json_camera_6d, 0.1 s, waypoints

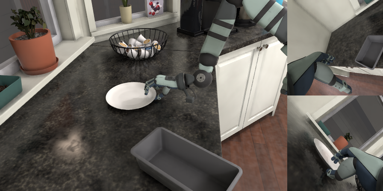R 31 -2 899, -55 61 57, -80 -57 -16, 27, tips 13 20 104, 19 60 105, 5 60 105, -8 34 55. L 246 -25 344, 7 84 54, 84 -34 42, 81, tips 13 10 103, 18 -89 104, 3 -89 105, -11 -90 102. Camera 509, -6 -84 -54
{"right": {"position": [0.031, -0.002, 0.899], "rotation": [-0.230, 0.543, -0.808, -0.804, -0.573, -0.157], "gripper": 0.027, "thumb": [0.013, 0.020, 0.104], "index": [0.019, 0.060, 0.105], "middle": [0.005, 0.060, 0.105], "ring": [-0.008, 0.034, 0.055]}, "left": {"position": [0.246, -0.025, 0.344], "rotation": [-0.534, -0.428, 0.729, 0.843, -0.337, 0.419], "gripper": 0.081, "thumb": [0.013, 0.010, 0.103], "index": [0.018, -0.089, 0.104], "middle": [0.003, -0.089, 0.105], "ring": [-0.011, -0.090, 0.102]}}

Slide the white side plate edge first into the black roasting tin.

{"right": {"position": [0.031, 0.001, 0.901], "rotation": [-0.229, 0.545, -0.807, -0.806, -0.571, -0.157], "gripper": 0.022, "thumb": [0.013, 0.022, 0.105], "index": [0.019, 0.055, 0.105], "middle": [0.005, 0.055, 0.105], "ring": [-0.009, 0.034, 0.055]}, "left": {"position": [0.245, -0.025, 0.345], "rotation": [-0.533, -0.428, 0.730, 0.844, -0.337, 0.419], "gripper": 0.081, "thumb": [0.013, 0.010, 0.103], "index": [0.018, -0.089, 0.104], "middle": [0.003, -0.089, 0.105], "ring": [-0.011, -0.090, 0.102]}}
